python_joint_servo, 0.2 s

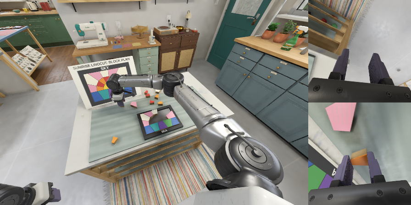R joints 84 45 -90 69 87 -85 -8, 634 -374 806, 0 0 -100, -54 84 0, 32. L joints 82 34 -87 102 83 -90 47, 520 132 821, 0 1 -100, 35 94 1, 42. Torso joints 261. Base. Head -60 47. Camera 200 -69 1330, 34 -59 -74, -87 -50 0
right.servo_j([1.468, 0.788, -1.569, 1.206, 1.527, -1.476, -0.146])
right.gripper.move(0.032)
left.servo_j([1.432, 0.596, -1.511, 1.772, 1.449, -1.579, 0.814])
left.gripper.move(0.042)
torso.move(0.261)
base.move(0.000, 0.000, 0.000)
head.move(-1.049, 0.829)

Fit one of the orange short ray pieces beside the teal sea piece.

right.servo_j([1.473, 0.788, -1.567, 1.206, 1.528, -1.483, -0.146])
right.gripper.move(0.026)
head.move(-1.047, 0.829)
